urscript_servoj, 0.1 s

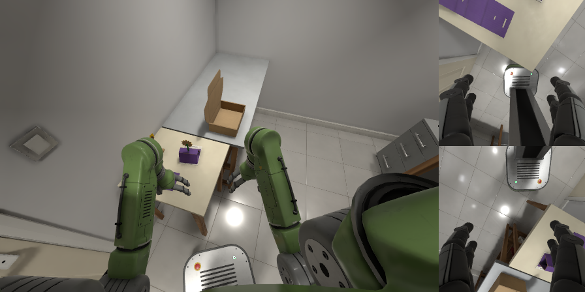R joints -4 -61 95 84 106 164 20, 344 -177 260, 0 0 -100, 0 100 0, 126, tips 18 -74 147, 18 74 147, -18 74 147, -18 -74 147. L joints -13 -52 95 75 106 164 -151, 366 131 259, 0 0 -100, 0 -100 0, 126, tips 18 74 147, 18 -74 147, -18 -74 147, -18 74 147. Torso joints 774. Base. Camera 103 -11 853, 59 -12 -80, -20 -98 0
servoj([-0.0682, -1.0607, 1.6598, 1.4624, 1.8477, 2.8604, 0.3448]) # right
rq_move(0) # right
set_thumb([0.018, -0.074, 0.147]) # right
set_index([0.018, 0.074, 0.147]) # right
set_middle([-0.018, 0.074, 0.147]) # right
set_ring([-0.018, -0.074, 0.147]) # right
servoj([-0.2352, -0.9149, 1.6596, 1.3177, 1.8480, 2.8598, -2.6292]) # left
rq_move(0) # left
set_thumb([0.018, 0.074, 0.147]) # left
set_index([0.018, -0.074, 0.147]) # left
set_middle([-0.018, -0.074, 0.147]) # left
set_ring([-0.018, 0.074, 0.147]) # left
set_torso([0.774])
set_base([0.000, 0.000, 0.0000])

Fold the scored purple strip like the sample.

servoj([-0.0650, -1.0625, 1.6598, 1.4639, 1.8488, 2.8597, 0.3425]) # right
servoj([-0.2387, -0.9160, 1.6599, 1.3193, 1.8465, 2.8605, -2.6268]) # left
set_base([0.004, 0.029, -0.0644])
